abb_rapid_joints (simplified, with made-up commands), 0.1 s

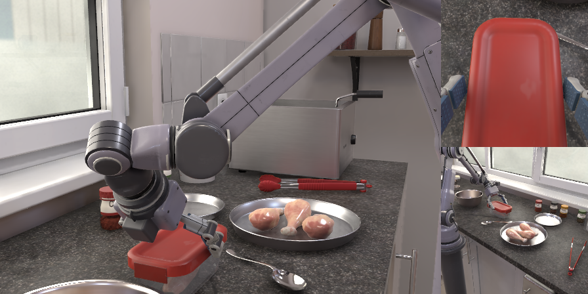R joints -46 26 131 -39 108 -70, 369 176 56, 22 -64 -74, -94 -33 1, 106. Camera -120 618 328, 67 -72 -18, -73 -68 0
MoveAbsJ [-46.1,26.3,131.0,-39.4,107.9,-70.0], v10, fine, tool0;
g_MoveTo 106.0;

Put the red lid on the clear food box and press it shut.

MoveAbsJ [-46.0,26.2,130.9,-39.2,107.8,-69.9], v10, fine, tool0;
